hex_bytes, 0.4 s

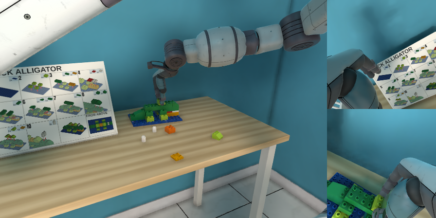R -8 369 1055, 1 100 2, -30 -2 95, 13, tips 23 35 153, 24 80 155, 9 56 78. L -412 66 672, 0 100 0, 53 0 -85, 119, tips 21 14 152, 30 -130 154, 6 -130 154. Base. Camera 1199, 0 37 93, 100 -1 0

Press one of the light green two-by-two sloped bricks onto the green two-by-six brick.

7E481380F800800800FFF800800800800800800800800800800800800800800800000800800800800800800800800800800800800
